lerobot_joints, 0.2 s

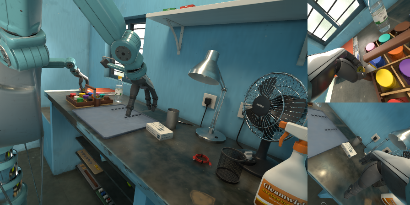R joints 23 146 -57 127 -1 15 118, 302 -500 206, 0 0 -100, 100 0 0, 96, tips 15 -12 123, 21 106 124, 4 106 125. L joints 62 56 -56 95 47 -68 45, 577 352 84, 0 0 -100, -99 -15 0, 17, tips 17 -32 125, 20 -65 126, 4 -63 125. Torso joints 331. Base. Camera -102 -837 376, 79 56 -25, 60 -79 13
{"right_j1.pos": 23.4, "right_j2.pos": 146.4, "right_j3.pos": -56.7, "right_j4.pos": 126.7, "right_j5.pos": -0.8, "right_j6.pos": 15.0, "right_j7.pos": 118.0, "right_grip.pos": 100, "right_thumb_x.pos": 15.0, "right_thumb_y.pos": -11.9, "right_thumb_z.pos": 123.1, "right_index_x.pos": 21.2, "right_index_y.pos": 105.6, "right_index_z.pos": 124.3, "right_middle_x.pos": 4.1, "right_middle_y.pos": 106.2, "right_middle_z.pos": 125.3, "left_j1.pos": 62.2, "left_j2.pos": 56.4, "left_j3.pos": -56.3, "left_j4.pos": 95.4, "left_j5.pos": 46.9, "left_j6.pos": -68.4, "left_j7.pos": 45.2, "left_grip.pos": 17, "left_thumb_x.pos": 17.1, "left_thumb_y.pos": -32.4, "left_thumb_z.pos": 124.6, "left_index_x.pos": 20.5, "left_index_y.pos": -65.2, "left_index_z.pos": 125.7, "left_middle_x.pos": 3.9, "left_middle_y.pos": -62.7, "left_middle_z.pos": 124.8, "t1.pos": 330.8, "forward.pos": 0.0, "left.pos": 0.0, "turn_left.pos": 0.0}

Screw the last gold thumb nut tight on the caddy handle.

{"right_j1.pos": 23.5, "right_j2.pos": 146.4, "right_j3.pos": -56.7, "right_j4.pos": 126.6, "right_j5.pos": -0.8, "right_j6.pos": 15.1, "right_j7.pos": 118.0, "right_grip.pos": 100, "right_thumb_x.pos": 15.0, "right_thumb_y.pos": -11.9, "right_thumb_z.pos": 123.1, "right_index_x.pos": 21.2, "right_index_y.pos": 105.6, "right_index_z.pos": 124.3, "right_middle_x.pos": 4.0, "right_middle_y.pos": 106.1, "right_middle_z.pos": 125.3, "left_j1.pos": 63.6, "left_j2.pos": 58.0, "left_j3.pos": -58.1, "left_j4.pos": 94.5, "left_j5.pos": 51.6, "left_j6.pos": -64.2, "left_j7.pos": 38.3, "left_grip.pos": 1, "left_thumb_x.pos": 17.1, "left_thumb_y.pos": -58.4, "left_thumb_z.pos": 114.6, "left_index_x.pos": 20.4, "left_index_y.pos": -45.2, "left_index_z.pos": 118.7, "left_middle_x.pos": 5.0, "left_middle_y.pos": -55.9, "left_middle_z.pos": 121.9, "t1.pos": 330.4, "forward.pos": 0.1, "left.pos": -0.1, "turn_left.pos": 0.0}
